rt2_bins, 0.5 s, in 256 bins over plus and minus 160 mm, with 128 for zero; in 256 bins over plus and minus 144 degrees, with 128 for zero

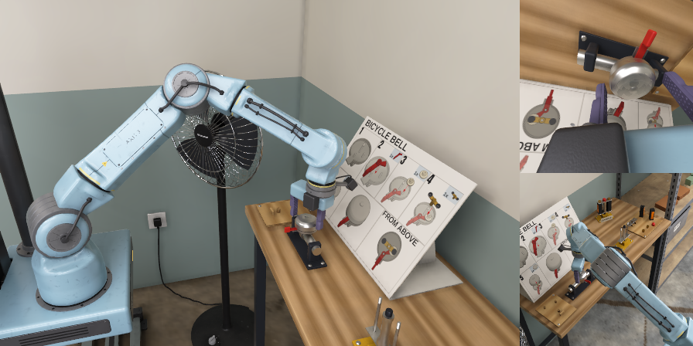R 637 -78 90, 0 0 -100, -46 89 0, 72. Camera 281 -826 642, 24 86 -45, 96 -27 1

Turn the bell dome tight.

0 141 152 129 128 128 182 0
